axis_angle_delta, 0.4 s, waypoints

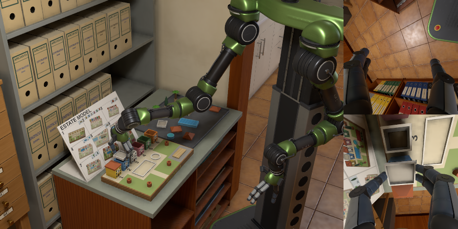R 671 -314 889, -1 0 -100, -51 86 1, 55, tips 0 -36 145, 12 36 147, -12 36 147. L 235 216 828, 43 0 -90, -90 1 -43, 126, tips 0 75 145, 12 -74 147, -12 -74 147. Base. Camera 1261 1211 2095, -42 -74 -52, -87 49 0

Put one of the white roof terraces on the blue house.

right position: -0.1 0.0 -0.2; rotation: 0.10 -0.98 -0.14 0.1; gripper: 4.0; thumb: 0.0 1.3 -0.2; index: 0.0 -1.1 -0.1; middle: 0.0 -1.0 -0.1
left position: 0.0 0.0 0.0
base: 0.0 0.0 0.0
